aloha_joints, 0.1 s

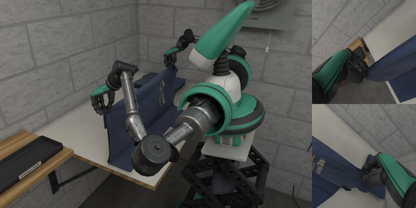R joints 97 88 -59 130 -99 85 -139, 430 -308 1066, 0 -5 -100, 100 1 0, 0, tips 16 42 123, 19 58 126, 3 57 126, -13 50 122, -28 51 109. L joints 63 82 -23 129 78 -91 40, 437 305 1070, 0 4 -100, -100 0 0, 0, tips 16 -41 123, 21 -56 126, 4 -54 126, -13 -48 122, -28 -49 109. Torso joints 208. Base. Camera -143 984 1563, 40 -79 -47, -89 -46 1
[1.094, 1.428, -0.406, 2.250, 1.362, -1.583, 0.698, 0.00, 0.016, -0.041, 0.123, 0.021, -0.056, 0.126, 0.004, -0.054, 0.126, -0.013, -0.048, 0.122, -0.028, -0.049, 0.109, 1.689, 1.529, -1.038, 2.272, -1.724, 1.492, -2.433, 0.00, 0.016, 0.042, 0.123, 0.019, 0.058, 0.126, 0.003, 0.057, 0.126, -0.013, 0.050, 0.122, -0.028, 0.051, 0.109, 0.208, 0.000, 0.000, 0.000]

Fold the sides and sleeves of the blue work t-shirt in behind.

[1.110, 1.367, -0.426, 2.211, 1.321, -1.612, 0.681, 0.00, 0.021, -0.077, 0.102, 0.019, -0.032, 0.115, 0.005, -0.042, 0.119, -0.013, -0.047, 0.122, -0.028, -0.050, 0.109, 1.677, 1.490, -1.045, 2.233, -1.750, 1.496, -2.442, 0.00, 0.020, 0.076, 0.102, 0.020, 0.033, 0.114, 0.005, 0.043, 0.119, -0.012, 0.049, 0.122, -0.028, 0.051, 0.109, 0.208, 0.000, 0.000, 0.000]
